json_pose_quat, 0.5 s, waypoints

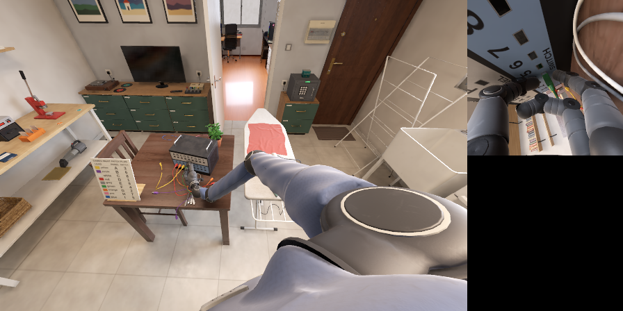R 1010 -197 819, 99 -7 -11, -6 51 -86, 0, tips 0 -22 169, 15 23 177, -15 -25 119. Base. Camera 127 -50 1731, 61 -39 -69, -54 -84 0
{"arm": {"position": [1.010, -0.197, 0.819], "rotation": [0.565, -0.350, 0.658, -0.352], "gripper": 0.000, "thumb": [0.000, -0.022, 0.169], "index": [0.015, 0.023, 0.177], "middle": [-0.015, -0.025, 0.119]}, "base": [0.000, 0.000, 0.000]}

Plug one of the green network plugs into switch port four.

{"arm": {"position": [0.962, -0.195, 0.830], "rotation": [0.408, -0.541, 0.548, -0.490], "gripper": 0.010, "thumb": [0.000, -0.033, 0.169], "index": [0.015, 0.023, 0.178]}}
